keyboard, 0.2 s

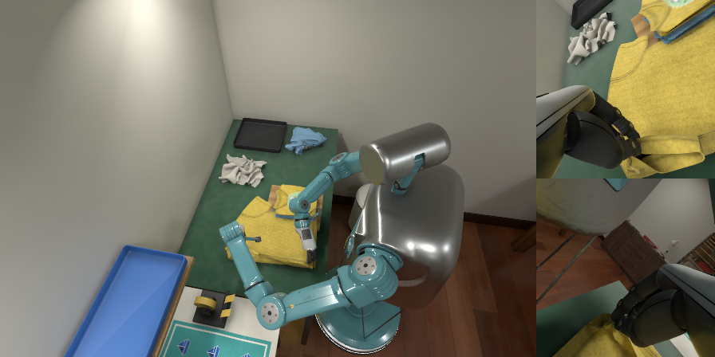R 111 1151 490, 4 94 -33, 13 -33 -94, 0, tips 15 48 121, 23 53 124, 4 55 124. L -162 1100 530, 3 97 -22, 14 -22 -96, 0, tips 17 -43 123, 22 -55 126, 4 -46 122. Base. Camera 1195, -4 78 62, 100 5 0

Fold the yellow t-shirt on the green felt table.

R> d1 w6 k2 e3 L> d2 f3 w18 k3 e3
